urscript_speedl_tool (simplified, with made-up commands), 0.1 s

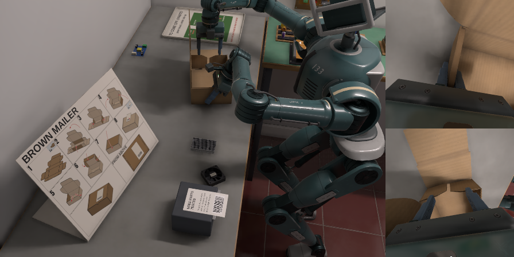R 77 858 1379, 1 100 -6, 100 -1 2, 74. L 69 923 1145, -51 86 -4, -5 2 100, 10. Base. Camera 946, 1 69 73, 100 -1 0

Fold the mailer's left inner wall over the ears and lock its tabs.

right: speedl(in_tool([0.221, -0.007, -0.049, -0.01, 0.04, -0.48]), a=5)
right: rq_move(176)
left: speedl(in_tool([0.007, 0.003, -0.010, 0.03, -0.02, -0.03]), a=5)
left: rq_move(241)
set_base([0.000, 0.000, 0.00])
